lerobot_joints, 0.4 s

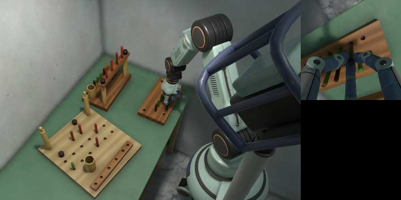R joints 38 30 122 8 24 -78, 312 -257 111, 0 0 -100, 85 53 0, 6, tips 0 -12 146, 10 6 146, -8 4 146. Torso joints 308. Camera 98 601 1207, 21 -58 -78, -90 -42 7
{"j1.pos": 38.3, "j2.pos": 30.2, "j3.pos": 122.2, "j4.pos": 8.2, "j5.pos": 23.8, "j6.pos": -77.6, "grip.pos": 4, "thumb_x.pos": 0.0, "thumb_y.pos": -11.6, "thumb_z.pos": 145.6, "index_x.pos": 10.1, "index_y.pos": 6.1, "index_z.pos": 145.8, "middle_x.pos": -8.2, "middle_y.pos": 4.5, "middle_z.pos": 145.9, "t1.pos": 308.3}

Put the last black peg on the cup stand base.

{"j1.pos": 38.3, "j2.pos": 30.5, "j3.pos": 122.2, "j4.pos": 8.2, "j5.pos": 23.5, "j6.pos": -77.6, "grip.pos": 0, "thumb_x.pos": 0.0, "thumb_y.pos": 2.1, "thumb_z.pos": 137.8, "index_x.pos": -7.8, "index_y.pos": -5.0, "index_z.pos": 133.8, "middle_x.pos": 10.4, "middle_y.pos": -6.3, "middle_z.pos": 133.3, "t1.pos": 308.3}
